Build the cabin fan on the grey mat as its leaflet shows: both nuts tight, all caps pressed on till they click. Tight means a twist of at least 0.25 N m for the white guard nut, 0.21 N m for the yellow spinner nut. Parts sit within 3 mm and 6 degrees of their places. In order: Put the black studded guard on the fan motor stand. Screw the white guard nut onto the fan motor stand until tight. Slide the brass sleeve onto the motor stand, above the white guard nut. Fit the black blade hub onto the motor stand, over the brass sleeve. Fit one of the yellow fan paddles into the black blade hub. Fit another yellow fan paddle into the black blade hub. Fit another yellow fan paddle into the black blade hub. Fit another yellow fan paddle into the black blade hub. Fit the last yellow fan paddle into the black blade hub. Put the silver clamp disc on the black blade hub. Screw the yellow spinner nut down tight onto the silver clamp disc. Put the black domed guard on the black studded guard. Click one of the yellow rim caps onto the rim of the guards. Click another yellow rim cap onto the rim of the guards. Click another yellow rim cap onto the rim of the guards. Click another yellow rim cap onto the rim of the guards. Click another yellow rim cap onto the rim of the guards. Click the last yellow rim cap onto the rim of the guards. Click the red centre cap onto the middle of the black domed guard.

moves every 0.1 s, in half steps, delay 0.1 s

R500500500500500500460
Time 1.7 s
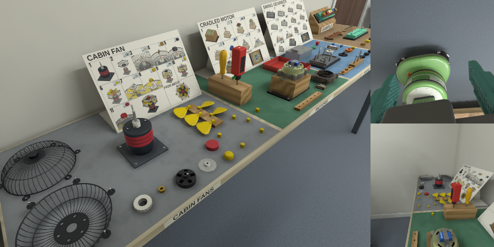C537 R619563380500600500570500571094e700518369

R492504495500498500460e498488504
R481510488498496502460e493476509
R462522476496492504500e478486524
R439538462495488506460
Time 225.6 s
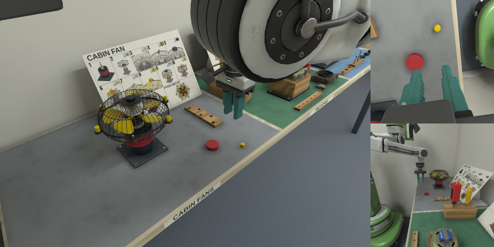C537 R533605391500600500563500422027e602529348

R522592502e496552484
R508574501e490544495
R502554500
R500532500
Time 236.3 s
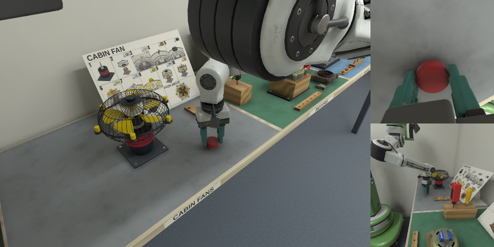C537 R514625395500600500599500516043e587537369

R480384500e502434518
R464380501e487436531
R442386502e467446547
R421398503
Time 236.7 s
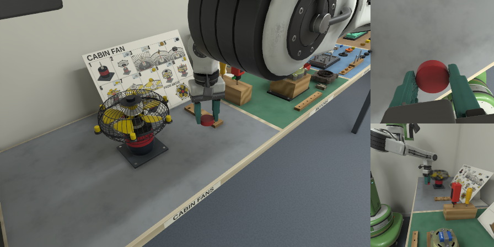C537 R506601395500600500599500516043e585525375

R403410503
R393422504
R387430505
R385434505
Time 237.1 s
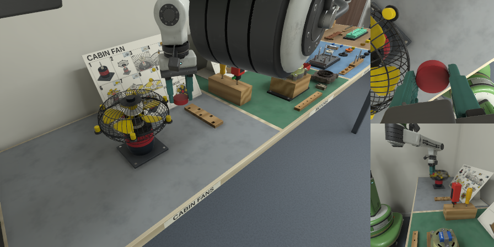C537 R485584395500600500599500516043e567517391

R383438505
R385446503
R397470502
R417496502
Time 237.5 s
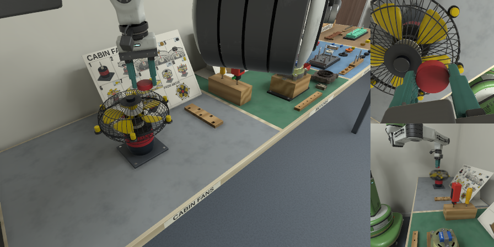C537 R462573396500600500599500516043e544511401

R450516501
R478526502
R494520501
R498510500
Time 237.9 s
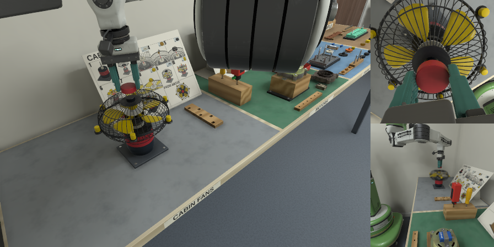C537 R455577397500600500599500516043e537513403

hold
hold
hold
R500508500
R500516500
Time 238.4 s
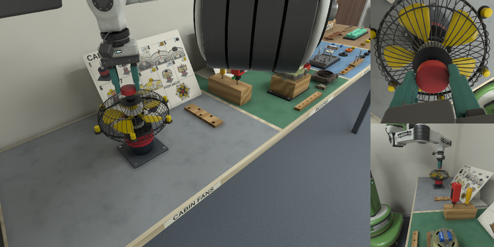C537 R455578396500600500599500516043e537514403

R500522500
R500520500
R500520500
R500518498
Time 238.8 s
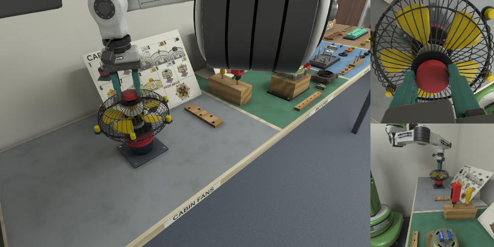C537 R455582396500600500599500516043e537516403

R500516500
R500512500
R500514500
hold
